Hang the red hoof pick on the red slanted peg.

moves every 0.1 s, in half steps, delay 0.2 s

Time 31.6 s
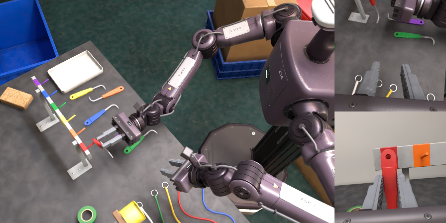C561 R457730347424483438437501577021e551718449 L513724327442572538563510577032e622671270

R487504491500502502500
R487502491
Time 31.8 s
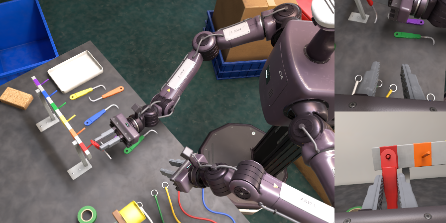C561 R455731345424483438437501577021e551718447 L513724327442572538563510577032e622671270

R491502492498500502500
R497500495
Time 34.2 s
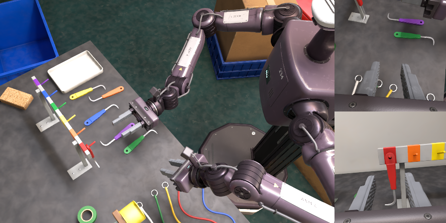C561 R472725359422495437437500578044e551713474 L513724327442572538564510577032e622671270

hold
hold
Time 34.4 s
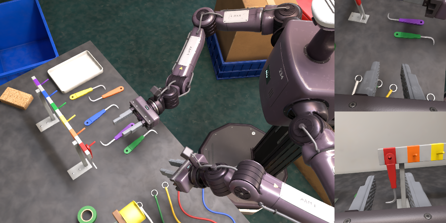C561 R472725359422495437437500578044e551712474 L512724327442572538563510577032e622671270

hold
hold
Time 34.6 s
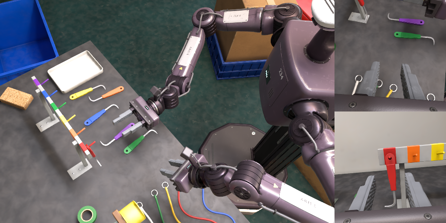C561 R472725359422495437437500578044e551712474 L513724327442572538564510577032e622671270

hold
hold
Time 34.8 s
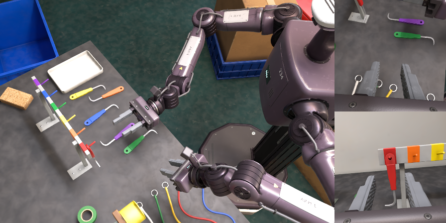C561 R472725359422495437437500578044e551712474 L513724327442572538564510577032e622671270

hold
hold
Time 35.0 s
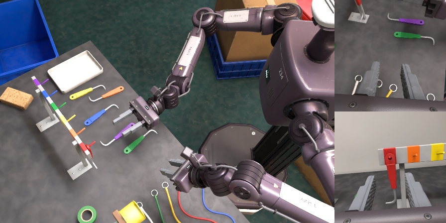C561 R472725359422495437437500578044e551712474 L513724327442572538564510577032e622671270

hold
hold
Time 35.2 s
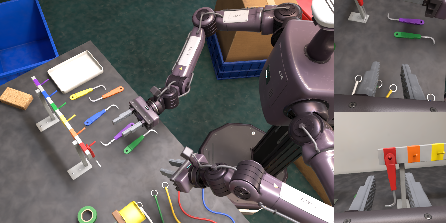C561 R472725359422495437437500578044e551712474 L513724327442572538564510577032e622671270

hold
hold
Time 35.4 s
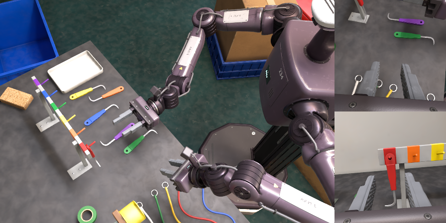C561 R472725359422495437437500578044e551712474 L513724327442572538563510577032e622671270

hold
hold
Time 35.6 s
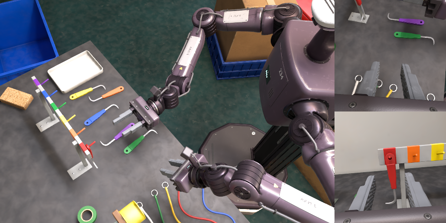C561 R472725359422495437437500578044e551712474 L513724327442572538563510577032e622671270

hold
hold
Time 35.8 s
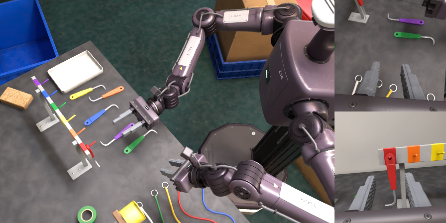C561 R472725359422495437437500578044e551712474 L513724327442572538563510577032e622671270

hold
hold
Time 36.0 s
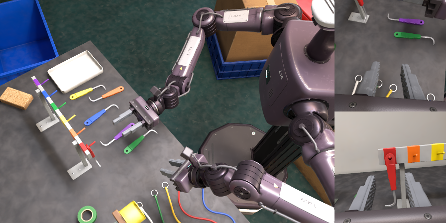C561 R472725359422495437437500578044e551712474 L513724327442572538563510577032e622671270

hold
hold
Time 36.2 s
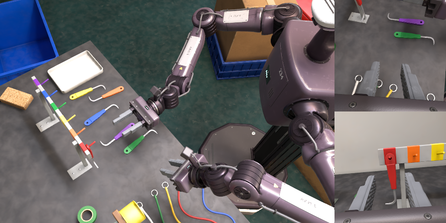C561 R472725359422495437437500578044e551712474 L513724327442572538563510577032e622671270

hold
hold
